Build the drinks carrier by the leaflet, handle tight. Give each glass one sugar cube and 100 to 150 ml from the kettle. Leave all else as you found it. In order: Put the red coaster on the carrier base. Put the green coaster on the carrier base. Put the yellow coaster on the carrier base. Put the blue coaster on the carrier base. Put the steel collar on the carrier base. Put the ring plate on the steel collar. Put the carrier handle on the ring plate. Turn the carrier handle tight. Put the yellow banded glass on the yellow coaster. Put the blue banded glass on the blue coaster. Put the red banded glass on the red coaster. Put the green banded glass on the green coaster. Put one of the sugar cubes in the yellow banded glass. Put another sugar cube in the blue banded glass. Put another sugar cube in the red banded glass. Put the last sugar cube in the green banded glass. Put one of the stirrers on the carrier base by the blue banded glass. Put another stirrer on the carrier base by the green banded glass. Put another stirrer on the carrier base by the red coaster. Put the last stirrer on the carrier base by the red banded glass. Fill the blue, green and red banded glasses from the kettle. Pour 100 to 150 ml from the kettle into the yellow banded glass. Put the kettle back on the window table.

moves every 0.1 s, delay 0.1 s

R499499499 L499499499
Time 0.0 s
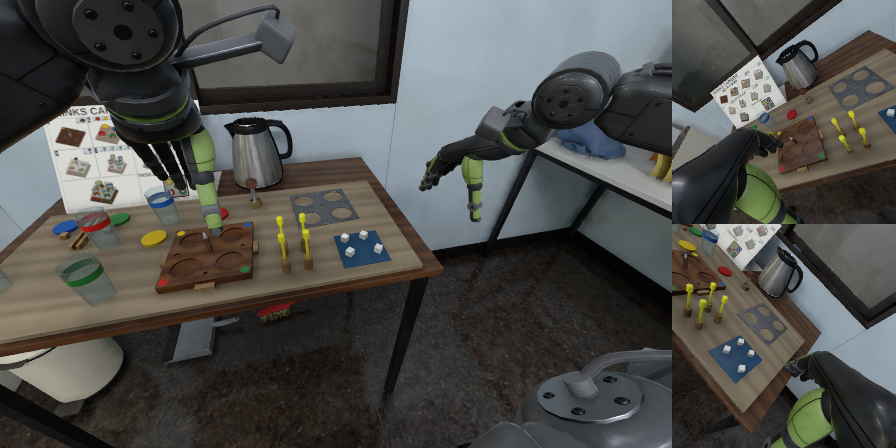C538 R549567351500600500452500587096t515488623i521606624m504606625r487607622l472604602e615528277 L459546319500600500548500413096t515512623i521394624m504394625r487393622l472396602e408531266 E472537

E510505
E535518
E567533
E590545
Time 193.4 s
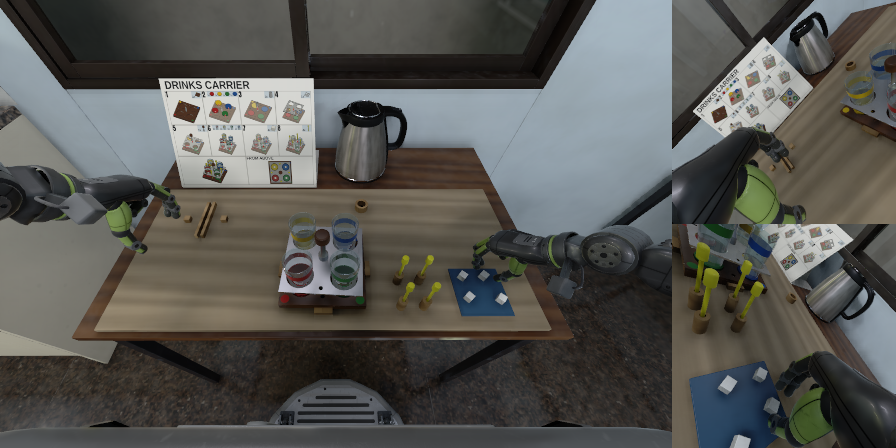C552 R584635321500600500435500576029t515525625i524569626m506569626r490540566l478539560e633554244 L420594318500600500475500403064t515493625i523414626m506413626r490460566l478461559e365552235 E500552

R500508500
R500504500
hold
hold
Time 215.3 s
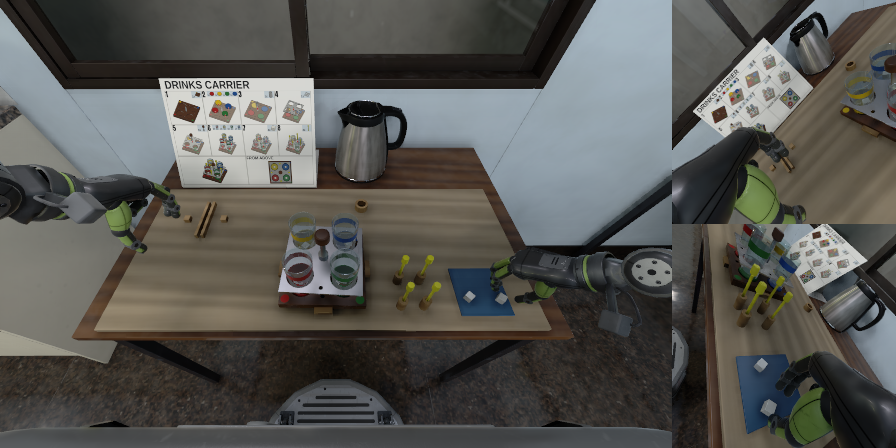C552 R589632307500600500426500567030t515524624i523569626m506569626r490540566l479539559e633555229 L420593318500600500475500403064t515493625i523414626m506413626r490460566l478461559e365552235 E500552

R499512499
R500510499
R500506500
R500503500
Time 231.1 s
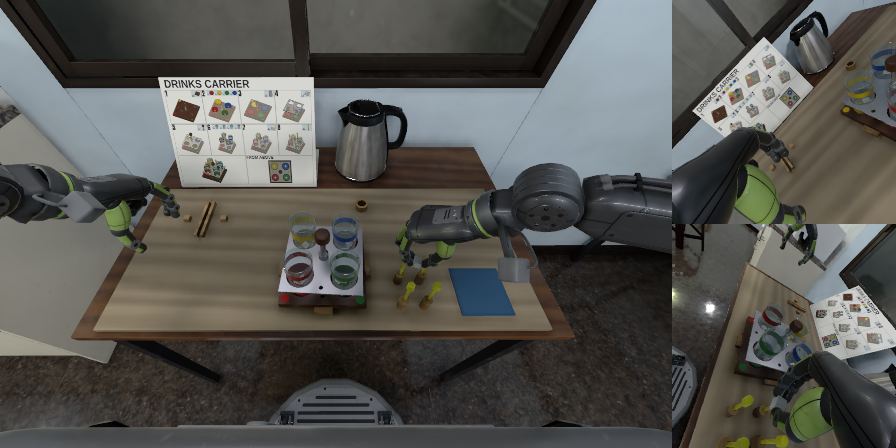C552 R533607311500600500407500537011t515532624i523558625m506559625r490543556l478542551e625547269 L420593318500600500475500403064t515493625i523414626m506413626r490460566l478461559e365552235 E500552

R450490504500482501500
R453492504500483500500
R459496503500485500500e466497535
R467500502500488501500e471499526
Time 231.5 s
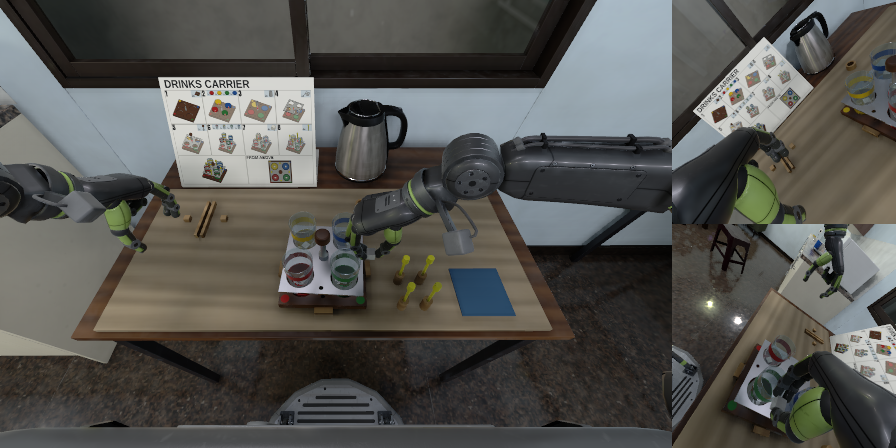C552 R512604313501600500401501510011t515533624i523558625m506559625r490543556l478542551e610545290 L420593318500600500475500403064t515493625i523414626m506413626r490460566l478461559e365552235 E500552

R478504501501492501500
R488508500501495501500
R495507500
R499506500
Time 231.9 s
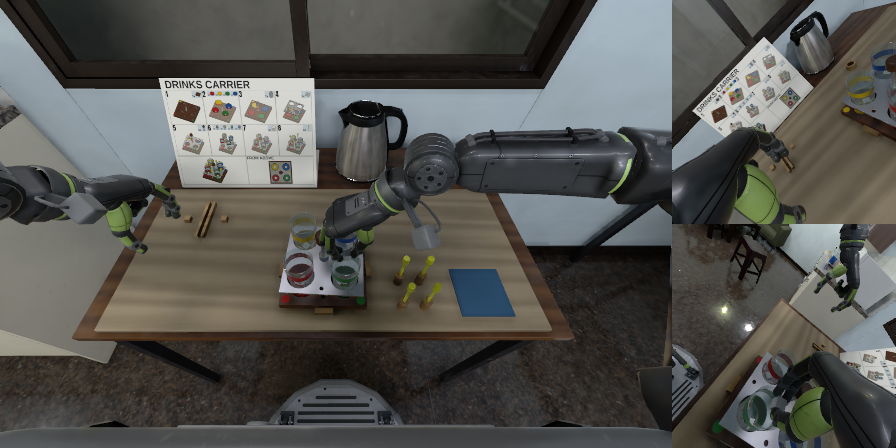C552 R503607313500600500400500499011t515533624i523558625m506559625r490543556l478542551e600546298 L420594318500600500475500403064t515493625i523414626m506413626r490460566l478461559e365552235 E500552

R501504499
hold
hold
R501499499
hold
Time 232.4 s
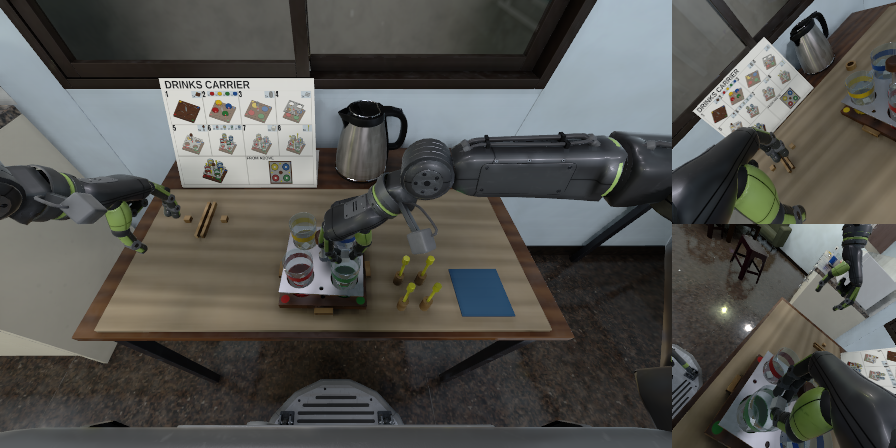C552 R502608314500600500400500499011t515533624i523558625m506559625r490543556l478542551e599547299 L420594318500600500475500403064t515493625i523414626m506413626r490460566l478461559e365552235 E500552

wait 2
R502499498500499500500
hold
R501499498500500500500
R501499499
hold
Rt500509498i499494498m500496498
Rt500503499i500498499m500499499 L503497499
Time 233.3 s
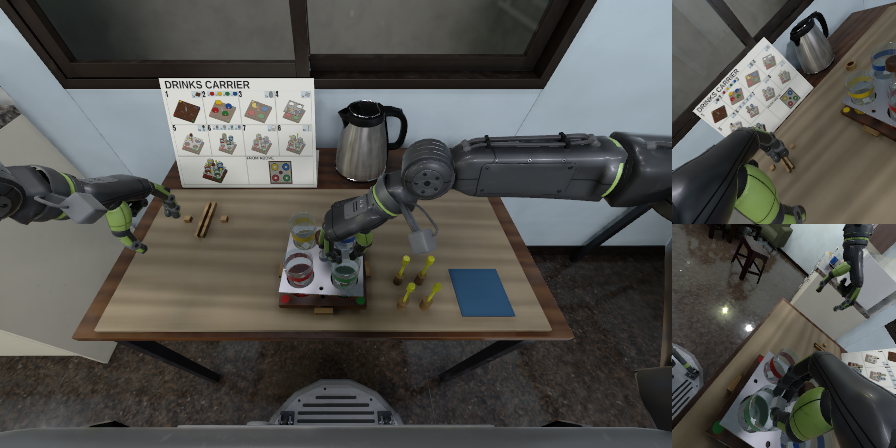C552 R503608313500600500400500498011t515533624i523558625m506559625r490543556l478542551e599547299 L420594318500600500475500403064t515493625i523414626m506413626r490460566l478461559e365552235 E500552

R501498499t500499500i500501500m500501500 L505495499t500495500i500505500m500506500
R501495499t500497500i500504500m500503500 L512494500t500489500i500511500m500512500
R502491499m500503500 L521495502500501500500t500489500i500511500m500512500
R505485499500501500500 L531496503500503500500t500490500i500512500m500513500
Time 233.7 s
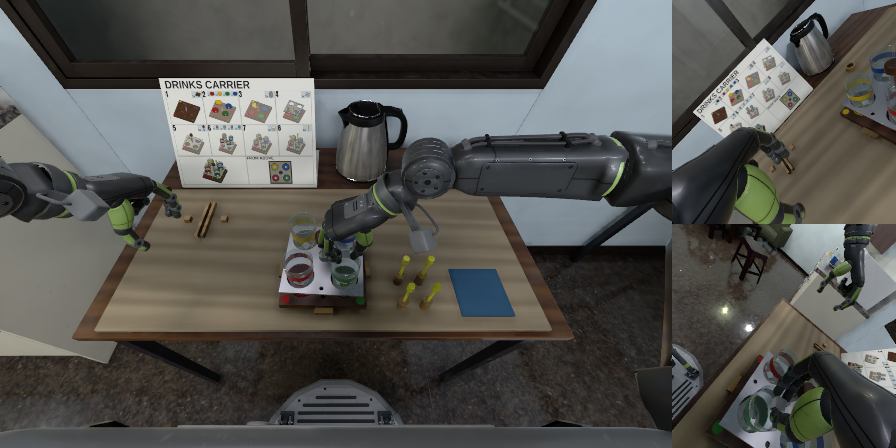C552 R503608313500600500400500498015t515530624i524560625m506561625r490543556l478542551e599547299 L422593318501600500475500403054t515488625i523419626m506419626r490460566l478461559e365551237 E500552

R509480499500503500500i500503500m500503500r500500503l500498502 L539499503500503501500t500490500i500505500m500506500
R516479500500506500500i500503500r500499504l500499503 L546502504500503501500t500496500i500506500m500506500e510488544
R526480501500510500500r500498507l501498506e522488480 L550505504500503500500t500496500i500504500
R537485501500514500500e530490471 L551505504501503500500t500498499i500502499m500503499
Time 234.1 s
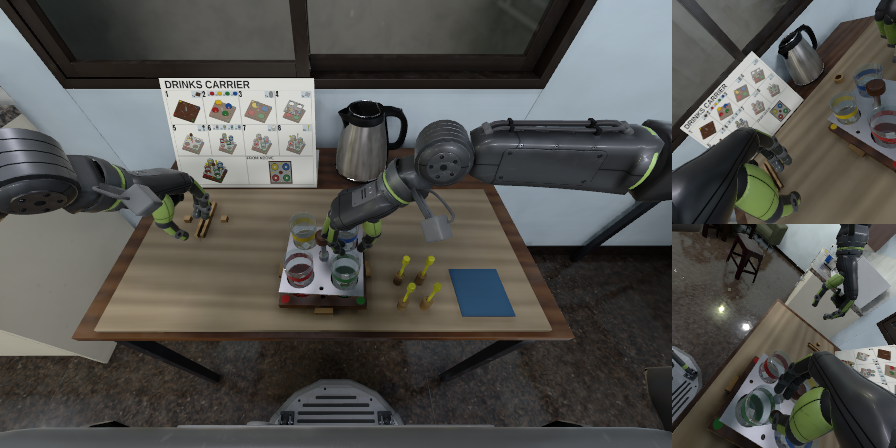C552 R506600313500600500400500503020t515529624i524564625m506564625r490542559l478540553e603543296 L438592320500600499471499404032t515476625i523429626m506431626r490460566l478461559e368547253 E500552

R546490501500517500500r500501503l500500503e535496463 L552506503500503500500t501493498i500504499m500504498r500499498l501500498
R551495502500519500500r500500502l500500502e536503457 L552506502500503500500t500498500i500501500m500500499r500499500l501500500
R553497502500520500500r500500502e534507453 L552506501501504500500m500499501l500500501
R554498502500521500500e529507451 L551506500500504500500m500498501r500500501
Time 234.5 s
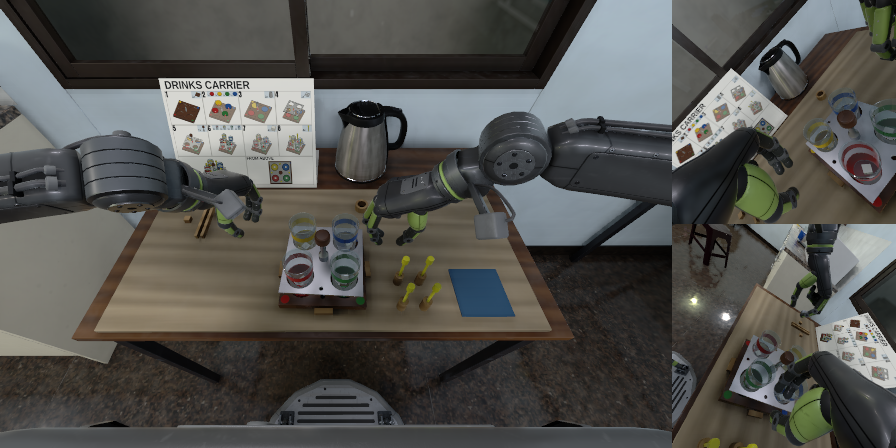C552 R525596315499600500404499528021t515529624i524565625m506565625r490541564l478540558e618542280 L460596322500600500467499406023t515472623i523434625m506435624r490459565l479461558e378543275 E500552

R553497502500521499500r500499501l501500501 L550505499500503499500
R553497502499520499500r500499501 L550506498500503499500
R553497502500520500500 L549506497501503500500
R553497502500521500500 L549506496501503500500
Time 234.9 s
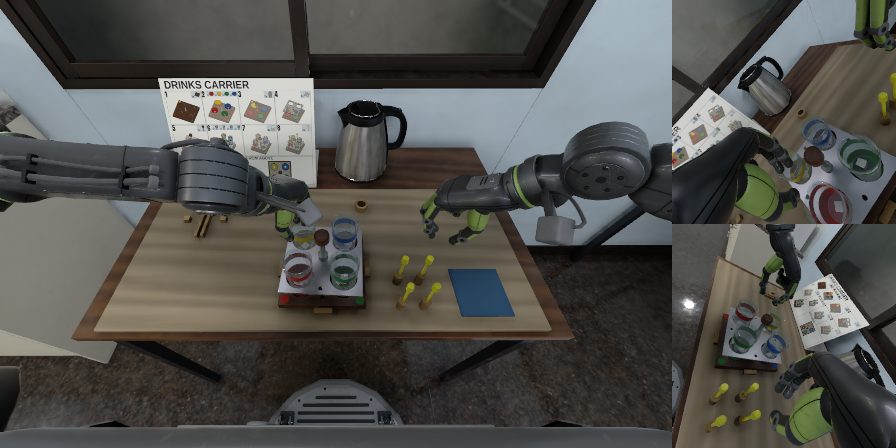C552 R548595316499600500418499557021t515529624i524565625m506565625r490540566l479539559e629546258 L483599322500600499462499408026t515473624i523433625m506433625r490459566l478461560e396542295 E500552

R553497502500521499500 L548506495500503499500
R553497502500521499500 L547505495500503499500
R552497502500520499500 L546505494500503500500
R550497502499520499500 L546505493501504500500e549502513
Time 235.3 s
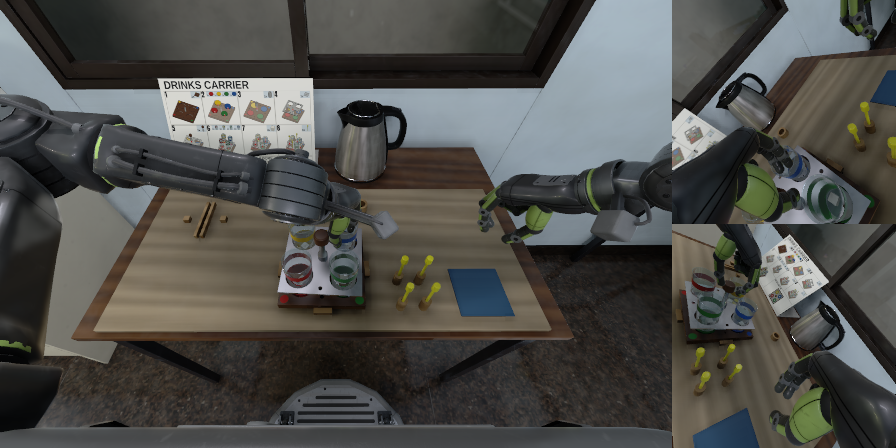C552 R572594318499600501440499580021t515529624i524565625m506565625r490540566l479539559e633551239 L504602321500600499458499409026t515473624i523433625m506433625r490459566l478461560e417544307 E500552

R547497502500519499500 L545506493501503499500e548503509
R540497501500516499500 L541507493500503499500e542505506
R531497500500512500500 L536509493
R520498501500508499500 L527509495501502500500
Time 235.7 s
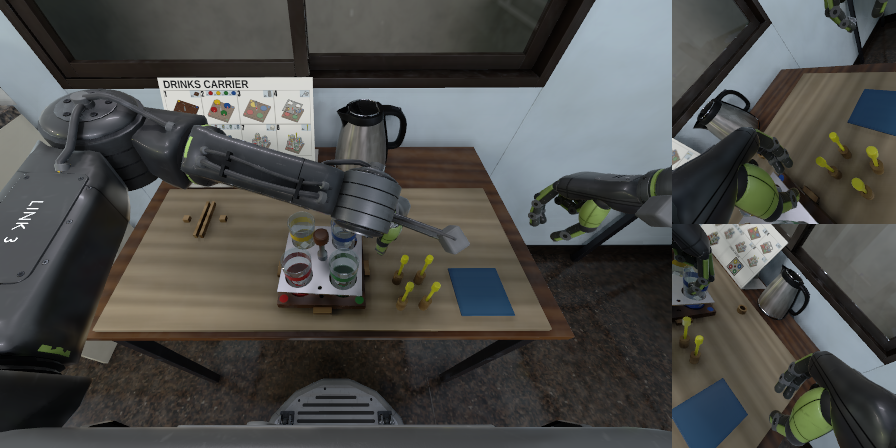C552 R592593320499600500464500593021t515529624i524565625m506565625r490540566l479539559e632554229 L524605318500600499453499412026t515473624i523433625m506433625r490459566l478461560e436546311 E500552

R510499500500505499500 L519508496
R503498500 L510506497500501499500
R500498499 L503504498
L500502499
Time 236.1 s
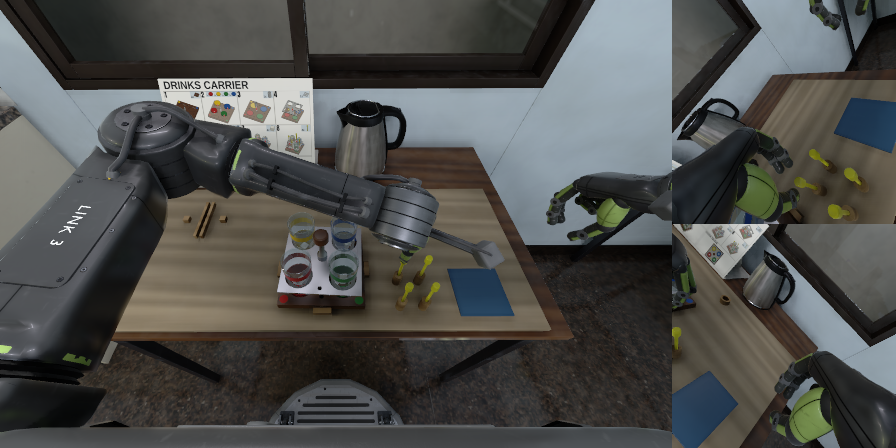C552 R599593320500600500473500596021t515529624i524565625m506565625r490540566l479539559e632555227 L534609317500600500451499413026t515473624i523433625m506433625r490459566l478461560e446549312 E500552

hold
hold
hold
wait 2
R497498499 L498498499
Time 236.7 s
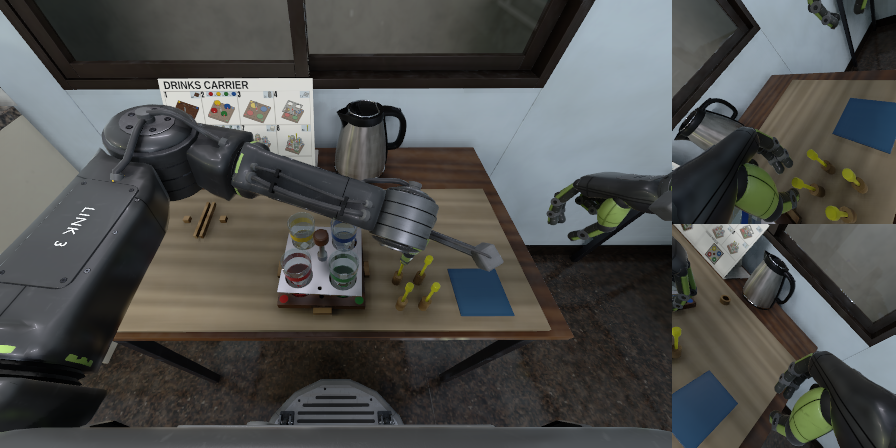C552 R599593320500600500472500596021t515529624i524565625m506565625r490540566l479539559e632555227 L534610317500600500451500413026t515473624i523433625m506433625r490459566l478461560e446550312 E500552

hold
hold
hold
L499502499
L499505500
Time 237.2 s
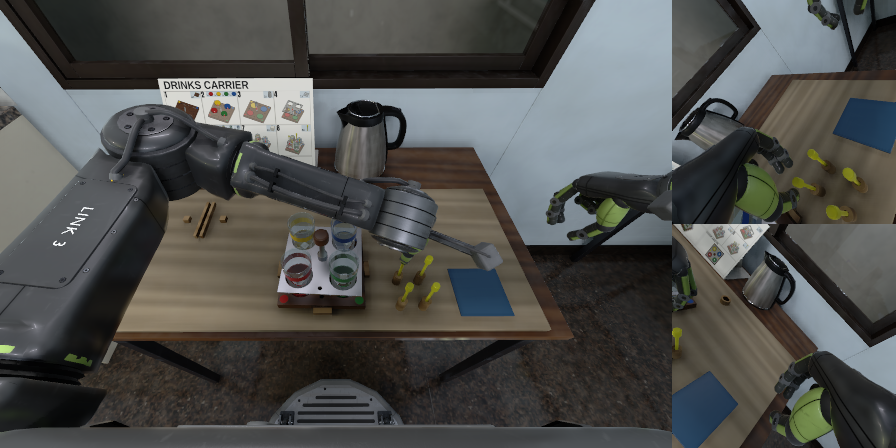C552 R598593320500600500472500596021t515529624i524565625m506565625r490540566l479539559e632555227 L534609317500600500451500413026t515473624i523433625m506433625r490459566l478461560e446549312 E500552

L499509501
L500512501
L500513500
L499511499
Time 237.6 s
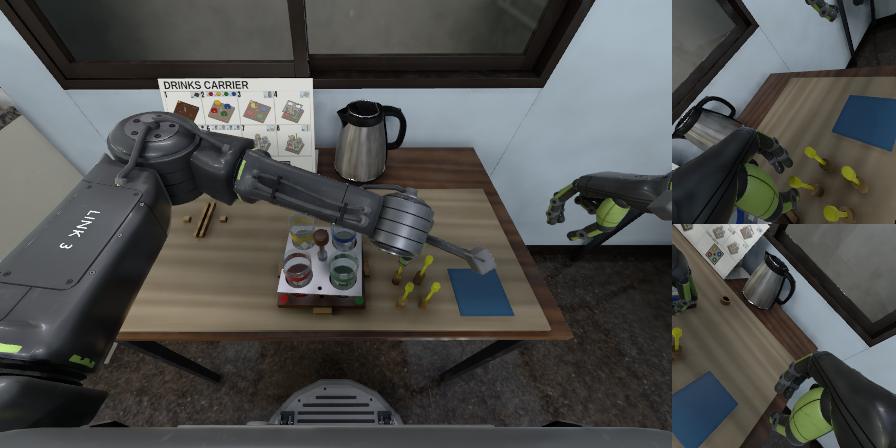C552 R598593320500600500472500596021t515529624i524565625m506565625r490540566l479539559e632555227 L534613317500600500451500413026t515473624i523433625m506433625r490459566l478461560e446552312 E500552

L499506499
L499503499
hold
hold
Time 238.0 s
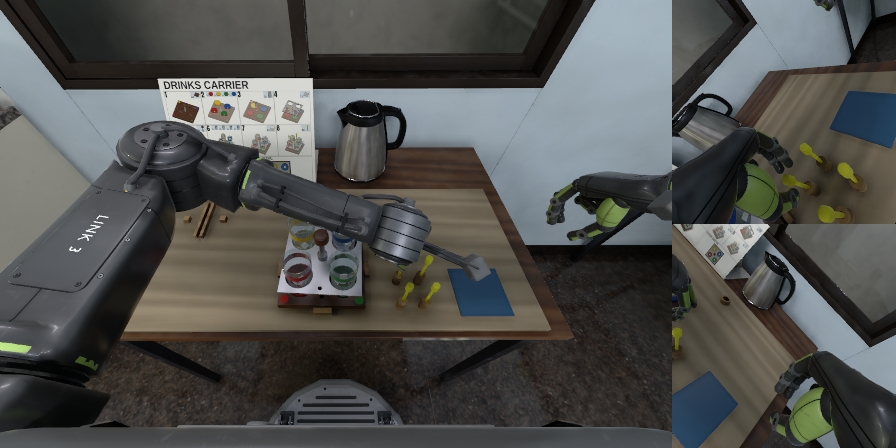C552 R598593320500600500472500596021t515529624i524565625m506565625r490540566l479539559e632555227 L534617317500600500451500413026t515473624i523433625m506433625r490459566l478461560e447555312 E500552

Lt500494500i500505500m500505500
hold
Li500505500m500505500
Lt500495500i500505500m500505500
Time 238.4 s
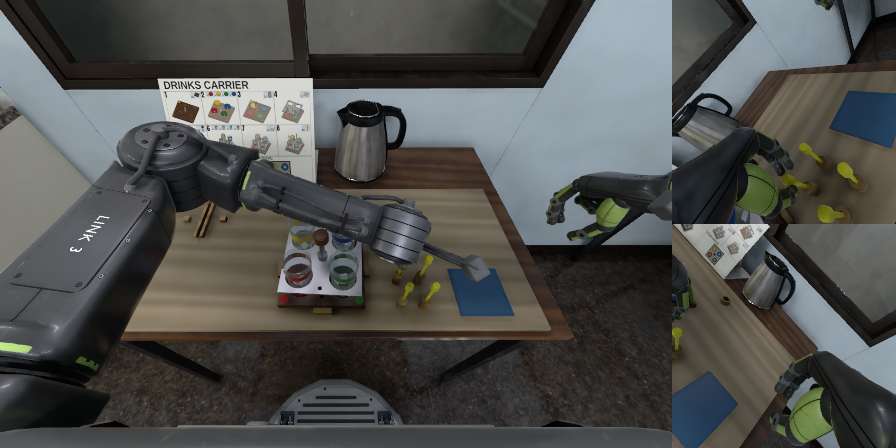C552 R598593320500600500472500596021t515529624i524565625m506565625r490540566l479539559e632555227 L534617317500600500451500413016t515469625i523437625m506437625r490459566l478461560e447555312 E500552

Lt500495500i500505500m500505500
Li500505500m500505500
Lt500500499i500506500m500501500
Li500506500
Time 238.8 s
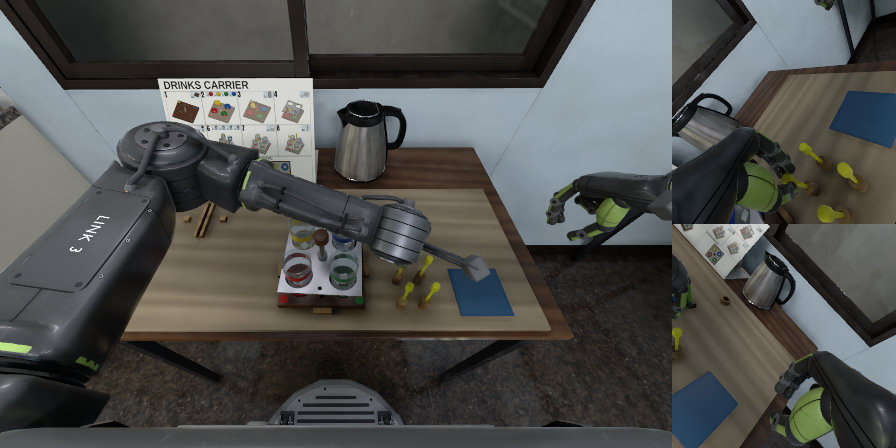C552 R598593320500600500472500596021t515529624i524565625m506565625r490540566l479539559e632555227 L534617317500600500451500413008t515465625i524443626m506441626r490459566l478461560e447555312 E500552

Li500506499
Lt500494499i500501499m500503499l500500499
Lt501491498m500504498r500500497l500500497
Li499500499l501500497
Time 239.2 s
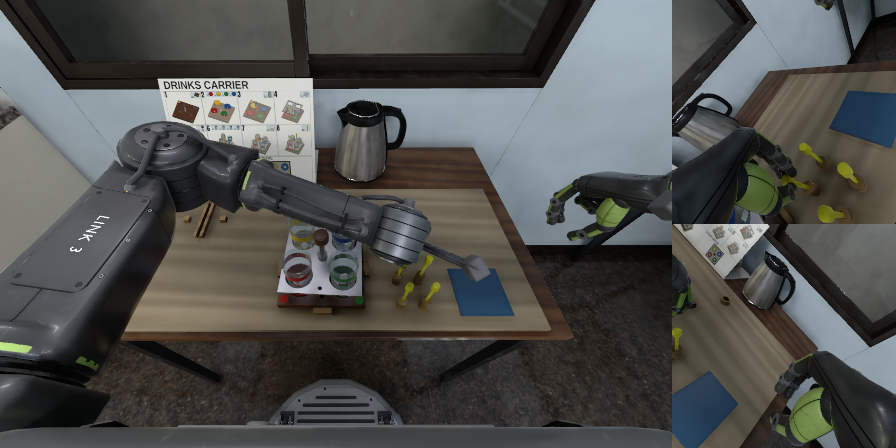C552 R598593320500600500472500596021t515529624i524565625m506565625r490540566l479539559e632555227 L534617317500600500451500413006t515465624i524447625m506441626r490459566l478461559e447555312 E500552

Lt500494499i499502499m500505498r500500497
Li499503499r500500497l501499498
Ll500500498
Lr500500497l500500498
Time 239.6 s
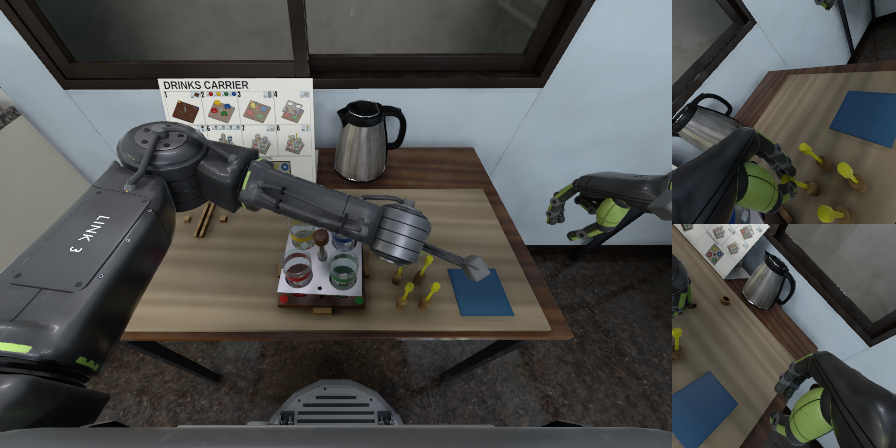C552 R598593320500600500472500596021t515529624i524565625m506565625r490540566l479539559e632555227 L534617317500600500451500413005t515464624i523447625m507441626r490459562l479460556e447555312 E500552

hold
Li500502499r500499498l500499498
L499496499
L499492499e503491500
L499485499e501489501
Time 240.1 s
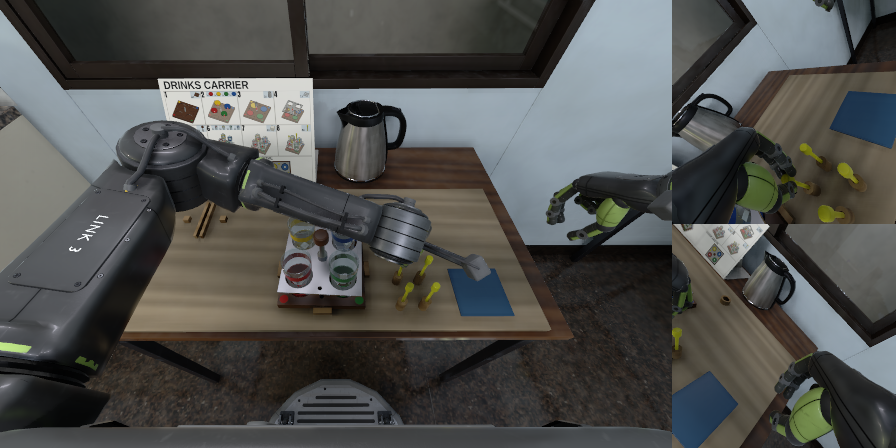C552 R598593320500600500472500596021t515529624i524565625m506565625r490540566l479539559e632555227 L534616317500600500451500413005t515464625i524447625m507441626r490459559l479459553e447554312 E500552

L499479499e499488500
L499473499e499486500
Re500502499 L499468499t499494498i499500500e501481499
L499466499
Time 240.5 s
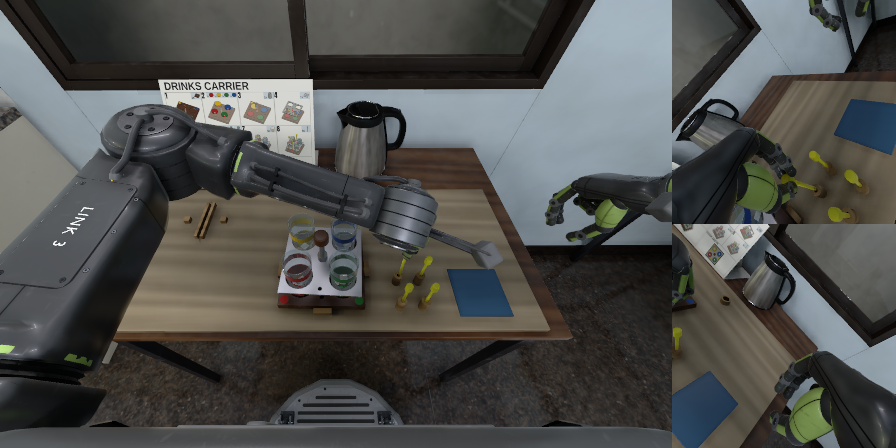C552 R598594320500600500472500596021t515529624i524565625m506565625r490540566l479539559e632555227 L534607317500600500451500413005t515465625i524447625m507441626r490459559l479459553e446550312 E500552

R499499499 L498466499
L496465501500499500500
L493468503500498500500
L485473508500495501500
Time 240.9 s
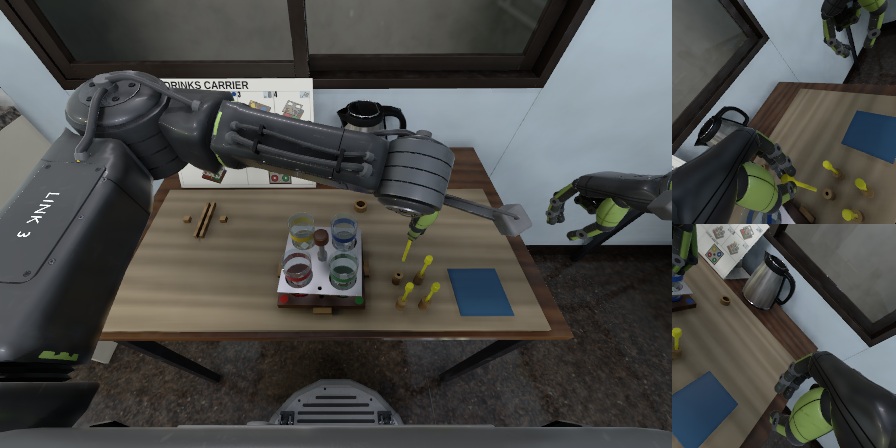C552 R598593320500600500472500596021t515529624i524565625m506565625r490540566l479539559e632555227 L533592318500600500452500412005t515464624i523446625m507441626r490459559l479459553e445541311 E500552

L477478513501492501500
L468484519501489501500e478488497
L461489523500487501500e474490496
L457491526500485501500
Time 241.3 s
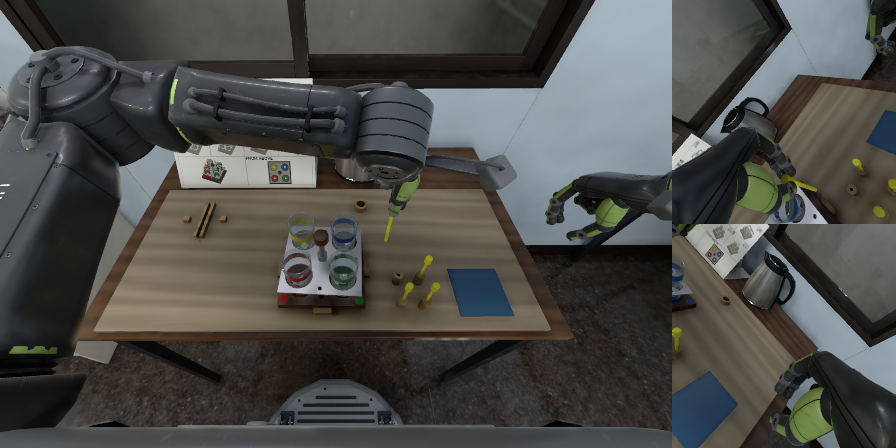C552 R598593320500600500472500596021t515529624i524565625m506565625r490540566l479539559e632555227 L522584325499600500465500406005t515464624i523446625m507441626r490459559l479459553e437535310 E500552

L456492527501484502500
R499499499 L458494526501485502500
L461497523501486501500
L467503519501489501500
